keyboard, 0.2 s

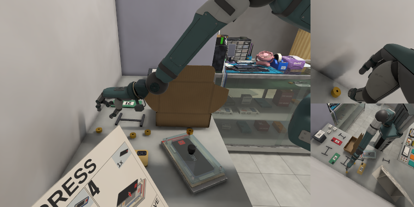R -186 348 557, -45 89 11, -86 -46 21, 22, tips 15 21 124, 15 73 126, 6 44 74. Base. Camera 452, 0 49 87, 100 -1 0

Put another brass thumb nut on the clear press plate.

> a5 f6 w2 k1 l3
